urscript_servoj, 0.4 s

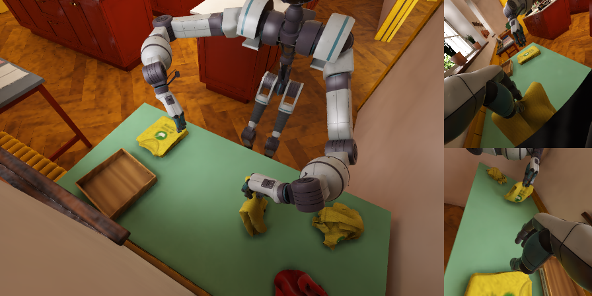R joints 71 73 -50 115 96 -60 -26, 610 -310 188, 1 1 -100, 50 87 1, 41, tips 21 27 153, 30 89 154, 6 89 154. L joints 71 28 -24 83 84 -97 -56, 766 165 201, 1 -14 -99, -1 99 -14, 0, tips 22 -45 154, 30 -65 155, 5 -62 154. Torso joints 485. Base. Camera 1123 200 974, -51 -26 -82, -49 87 2
servoj([1.2469, 1.2777, -0.8806, 2.0048, 1.6691, -1.0484, -0.4613]) # right
rq_move(167) # right
set_thumb([0.021, 0.027, 0.153]) # right
set_index([0.030, 0.089, 0.154]) # right
set_middle([0.006, 0.089, 0.154]) # right
servoj([1.2377, 0.4880, -0.4134, 1.4491, 1.4681, -1.6994, -0.9764]) # left
rq_move(255) # left
set_thumb([0.022, -0.045, 0.154]) # left
set_index([0.030, -0.065, 0.155]) # left
set_middle([0.005, -0.062, 0.154]) # left
set_torso([0.485])
set_base([0.000, 0.000, 0.0000])

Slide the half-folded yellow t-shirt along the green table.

rq_move(166) # right
set_middle([0.006, 0.089, 0.155]) # right
servoj([1.2565, 0.5026, -0.3835, 1.4362, 1.5098, -1.7258, -0.9753]) # left
set_thumb([0.024, -0.068, 0.146]) # left
set_index([0.029, -0.051, 0.149]) # left
set_middle([0.006, -0.055, 0.150]) # left
